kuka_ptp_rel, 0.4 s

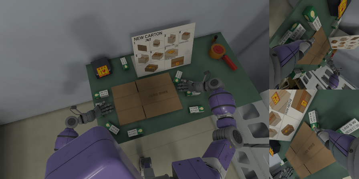R joints 56 55 -31 57 106 -77 55, 510 -357 101, 1 97 -24, 43 -22 -88, 28, tips 55 104 74, 27 143 97, 5 151 105, -17 143 99. L joints 29 33 -15 91 103 -64 73, 450 90 111, -3 -96 26, -42 25 87, 30, tips 55 -104 75, 27 -143 96, 4 -153 102, -17 -144 99. Torso joints 465. Base. Camera 222 -23 987, 35 -6 -94, -17 -99 0

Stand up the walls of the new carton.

R: PTP_REL {A1 -3.29, A2 1.66, A3 0.62, A4 8.73, A5 0.05, A6 3.35, A7 5.72}
R: GRIP(30.5)
R: SET_middle({middle_x -1.8, middle_y 1.6, middle_z -2.9})
R: SET_ring({ring_x 0.0, ring_y 0.8, ring_z -0.1})
L: PTP_REL {A1 0.63, A2 -1.52, A3 -1.81, A4 1.35, A5 -2.34, A6 1.90, A7 2.15}
L: GRIP(29.9)
L: SET_middle({middle_x 0.0, middle_y -1.1, middle_z -1.3})
